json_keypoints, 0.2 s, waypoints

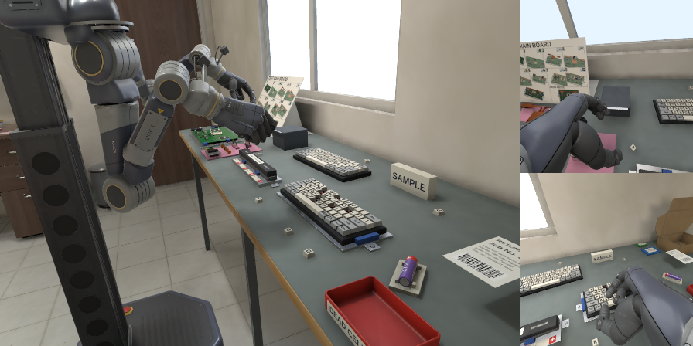R 378 -277 185, 41 47 -78, 80 -59 7, 5, tips 17 32 106, 18 62 108, 6 44 74, -10 40 66, -22 39 60. L 507 217 202, 16 -43 -89, -90 -44 5, 62, tips 15 -8 124, 23 -85 125, 6 -85 125, -10 -40 66, -21 -39 60. Base. Camera 131 -990 363, 30 89 -34, 93 -35 -8
{"right": {"points": [329.0, -332.8, 278.8, 368.2, -269.5, 183.9, 388.3, -284.3, 185.6], "thumb": [17.4, 32.4, 106.2], "index": [17.8, 61.5, 108.1], "middle": [6.4, 43.5, 74.5], "ring": [-10.0, 40.0, 66.1], "little": [-21.6, 38.6, 59.7]}, "left": {"points": [487.4, 268.7, 308.9, 470.0, 198.6, 204.7, 543.2, 234.6, 200.3], "thumb": [15.2, -8.5, 124.3], "index": [23.5, -85.0, 125.4], "middle": [5.8, -85.4, 125.1], "ring": [-9.7, -40.2, 66.1], "little": [-21.3, -38.8, 59.6]}, "base": [0.0, 0.0, 0.000]}

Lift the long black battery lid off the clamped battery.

{"right": {"points": [328.2, -332.8, 279.0, 367.3, -269.4, 184.1, 387.7, -284.4, 185.9], "thumb": [17.3, 32.2, 105.9], "index": [17.3, 62.0, 107.7], "middle": [6.4, 43.8, 74.2], "ring": [-10.1, 40.0, 66.3], "little": [-21.2, 38.8, 60.0]}, "left": {"points": [486.4, 269.1, 309.6, 469.3, 199.1, 205.3, 542.4, 235.0, 201.1], "thumb": [15.3, -8.2, 124.3], "index": [23.4, -85.2, 125.4], "middle": [5.8, -85.1, 125.2], "ring": [-9.8, -40.4, 65.3], "little": [-21.1, -38.8, 59.5]}, "base": [-0.1, 0.0, 0.000]}
